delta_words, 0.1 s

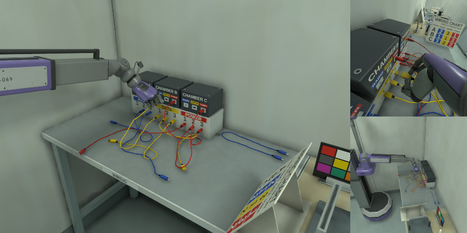R -93 534 1156, 26 90 35, 75 4 -66, 0, tips 18 34 105, 19 60 104, 7 32 70, -8 29 65, -17 31 57. Base. Camera 1423, -1 46 89, 100 2 0

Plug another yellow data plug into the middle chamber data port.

R right 14 down 2 away 7 tipaway 1 ccw 4 open 1t501509495i502491495m500500500r500501499l500500502 B500500500
